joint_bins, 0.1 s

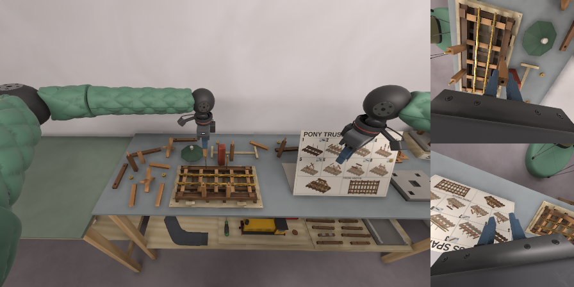R joints 116 82 -119 132 91 -86 16, 542 -428 1162, 0 0 -100, -54 84 0, 30. L joints 87 37 -96 114 85 -83 -12, 679 56 1084, 0 -1 -100, 100 0 0, 17. Torso joints 830. Base. Head 1 43. Camera 146 -2 1594, 73 2 -69, 3 -100 0

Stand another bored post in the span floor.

128 128 128 128 128 128 128 69 125 128 127 127 125 130 128 1 128 128 128 128 128 128
